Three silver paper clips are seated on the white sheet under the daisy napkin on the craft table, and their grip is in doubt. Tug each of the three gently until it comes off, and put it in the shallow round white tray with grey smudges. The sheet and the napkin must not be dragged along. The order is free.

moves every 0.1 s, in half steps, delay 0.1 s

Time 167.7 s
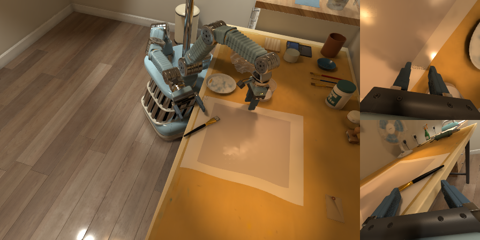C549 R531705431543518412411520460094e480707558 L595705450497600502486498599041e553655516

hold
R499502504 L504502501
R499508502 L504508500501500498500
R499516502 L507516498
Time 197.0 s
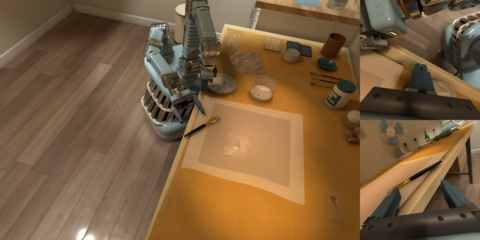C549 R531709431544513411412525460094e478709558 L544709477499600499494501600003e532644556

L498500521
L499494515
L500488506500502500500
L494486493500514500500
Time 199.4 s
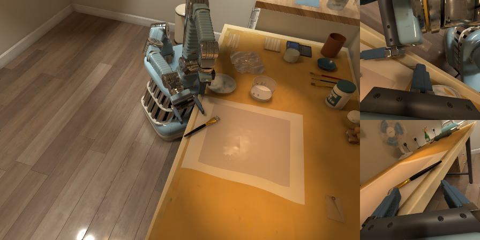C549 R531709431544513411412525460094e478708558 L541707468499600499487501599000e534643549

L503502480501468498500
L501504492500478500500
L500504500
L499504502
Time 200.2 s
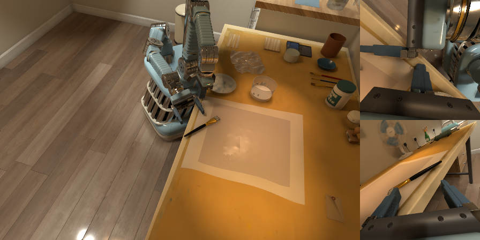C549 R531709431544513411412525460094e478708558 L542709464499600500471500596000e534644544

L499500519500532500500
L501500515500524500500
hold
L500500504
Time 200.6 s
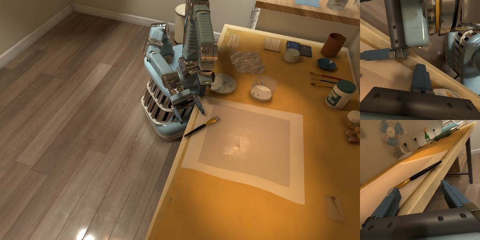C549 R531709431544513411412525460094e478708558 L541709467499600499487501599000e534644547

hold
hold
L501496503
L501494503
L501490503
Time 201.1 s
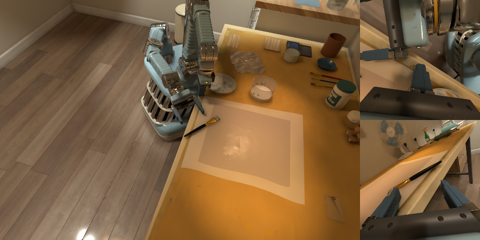C549 R531709431544513411412525460094e478708558 L541708467499600499487501599000e534644547

L501486503
hold
hold
L499496502
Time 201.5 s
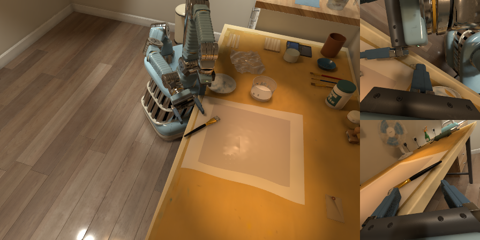C549 R531709431544513411412525460094e478708558 L541707467499600500487500599000e534644547

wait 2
L498496495498486499540
L494498489496470500540
L492498486496462500540
L491500490496464500500
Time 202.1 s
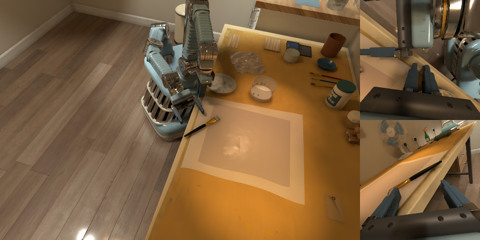C549 R531709431544513411412525460094e478708558 L540707466500600498474502597022e534644547

L496502494496476500500
L498504499
L502504501
L499506502
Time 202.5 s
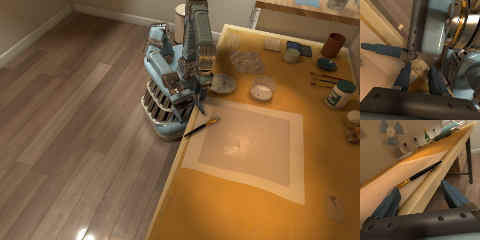C549 R531709431544513411412525460094e478708558 L540708464500600496461504592040e532644547

L499506502
L499506502
hold
hold
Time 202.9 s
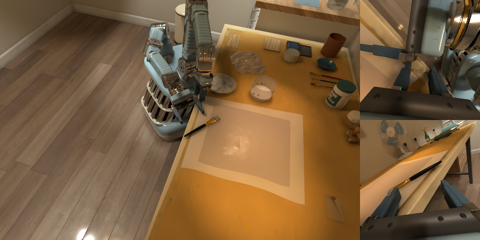C549 R531709431544513411412525460094e478708558 L539709464500600496461504592040e533644547

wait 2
L502498501500500500497
hold
L501498503500500500497
hold
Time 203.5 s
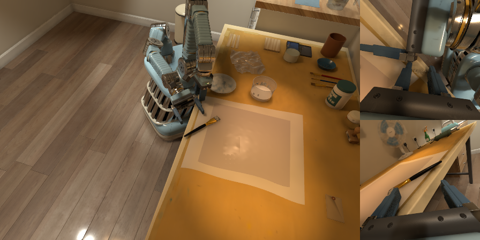C549 R531709431544513411412525460094e478708558 L540709464500600496461504592034e533644546

L501498503500500500497
hold
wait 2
R501508503 L501494503
R501506503 L501486503
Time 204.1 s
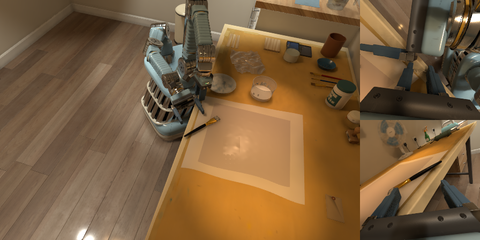C549 R531709431544513411412525460094e478708558 L540709464500600496461504592032e533644547

R501500503 L506472507
R499492504 L512462513e490500509
R496476505 L527460525
R489460506 L541466537
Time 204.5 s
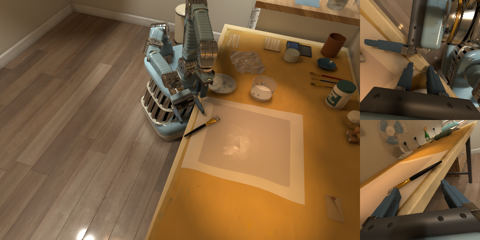C549 R530708431544515411411524460094e478708558 L541704466500600496461504592032e532644548

R473454513499504502500 L557476552
R450460517499508502500 L565490559
R426466525500512500500 L570498563
R409476530500514500500 L571502561
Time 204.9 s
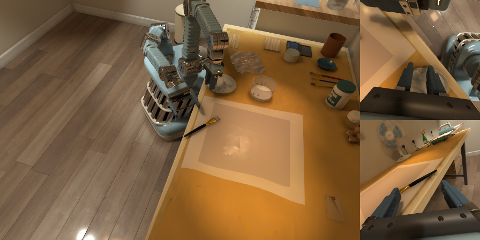C549 R521699434540515409409523464094e471699562 L554701477500600495461504592032e530644556

R398482532500516500500 L566508557
R395484533502516501500 L556518549
R395482535502518501500 L538526534
R395480535500518500500 L522530521
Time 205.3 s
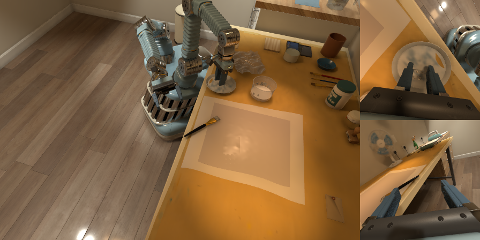C549 R503697439531515406407523473094e466684570 L565704486500600495461504592032e529644561

R398476532500518500500 L511524511
R406484528502516501500 L504512506
R432486521502512501500
R456490515500508500500 L501500503
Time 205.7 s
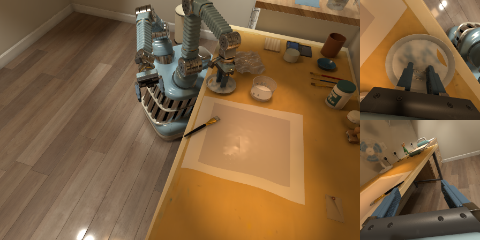C549 R482693445519515403404523484094e467670581 L567708488500600496461504592032e530644561

R480494507
R494496504
hold
hold
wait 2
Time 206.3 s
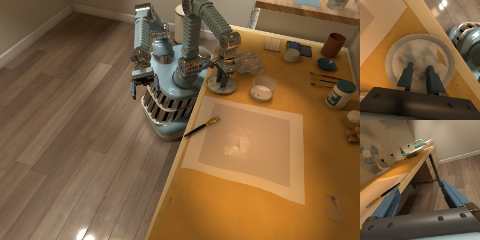C549 R479693446518515403404523486094e466669582 L567708488500600496461504592032e530644561

hold
R502498501
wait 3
R491492507501502503500 L501500503499500502497
R477490515503506503500 L501500503499500502509
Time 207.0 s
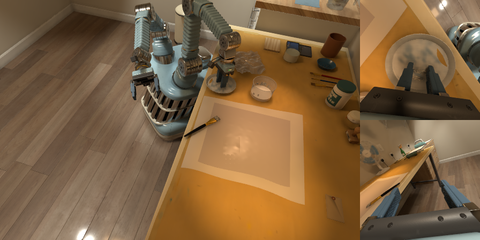C549 R479693446518515403404523486094e466670582 L567708488500600496461504592032e530644561

R457486529505510504500
R441484537506512507500
R421478549510516508500 L500496500
R410476556512520509500 L498492499
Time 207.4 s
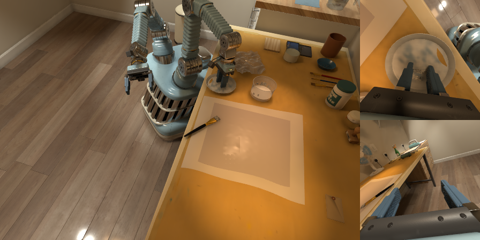C549 R470690451510519402402520493094e465666586 L567708488499600496461503592040e530644561

R407474559511520511500 L494478498
R405476558511520511500 L490462494
R402476559512520509500 L480450486e493500491
R404474560512520509500 L468446477
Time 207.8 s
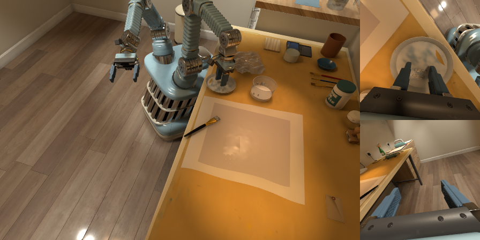C549 R448685464493528404401513511094e457659600 L565702486500600496461504592041e529644561

R405476558513520511500e473486543 L453448467500498500500
R407476559513520511497e481486540 L439456457
R408476561512522509500e483488539 L426472448500496500500
R409478566510522506495e484490541 L413484443502496501500
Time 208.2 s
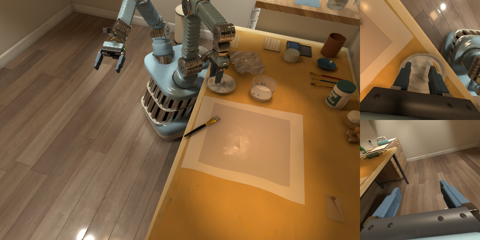C549 R429681476478535409403504525091e452656609 L553694478500600496460504592041e529644556

R418480574509522504500 L406490438501496503500
R428484582510520502496 L404492438501496503500
R435486593509522499500 L404494438499496502500
R441490599508522497495 L404494438499496502500
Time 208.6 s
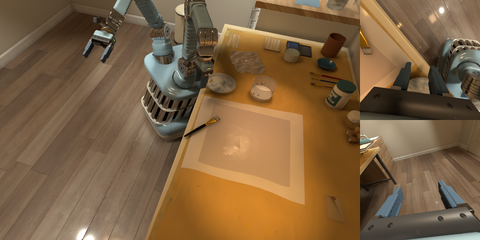C549 R415678489466539414407501537082e451654616 L536692467500600498457502590041e530644549

R446490603506522496500 L404494438499496502500
R446490603508522495496 L402494437499496502500
R446490603508522495500 L402494437499496502500
R445492605508522495495 L402494437499496502500
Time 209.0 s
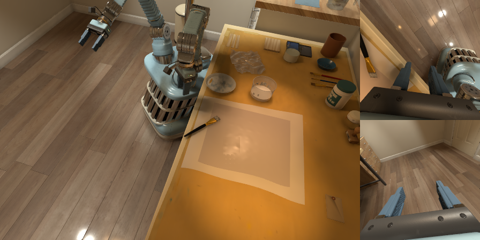C549 R403677509455544423414501551073e453650630 L517692454500600499455501589041e535646534

R447492606507522494500 L404496444499496502500
R447492604507524494496 L405500453499496502500
R446492603507524494500 L400508470499496502500
R446492603508522495496 L397516489e456538436
